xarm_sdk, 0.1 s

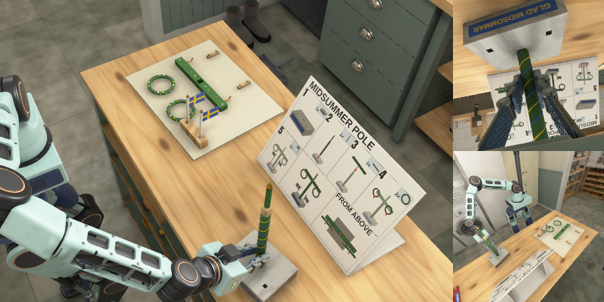R 414 -484 104, 76 16 -63, -21 98 0, 21. Base. Camera 86 -904 1168, 31 53 -79, 87 -49 1
arm.set_servo_cartesian([413.7, -484.1, 104.2, -179.6, 51.3, -167.6])
arm.set_gripper_position(127)
base.move(0.0, 0.0, 0.0)

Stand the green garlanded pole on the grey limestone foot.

arm.set_servo_cartesian([413.7, -484.1, 102.2, -179.6, 51.3, -167.6])
arm.set_gripper_position(270)
base.move(-0.1, 0.0, 0.0)
